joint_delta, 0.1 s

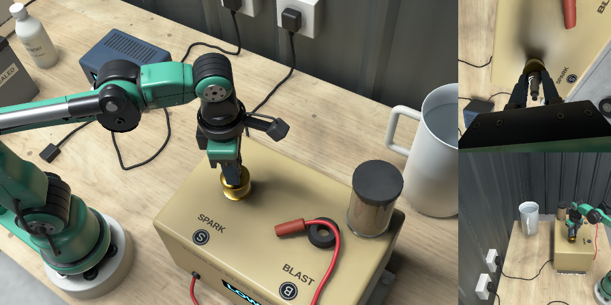R joints 49 -7 89 0 90 -169, 180 -210 1128, 0 0 -100, -87 -50 0, 21. Camera -75 -465 1679, 41 41 -82, 57 -81 -12

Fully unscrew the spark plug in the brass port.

R499497497500500501515
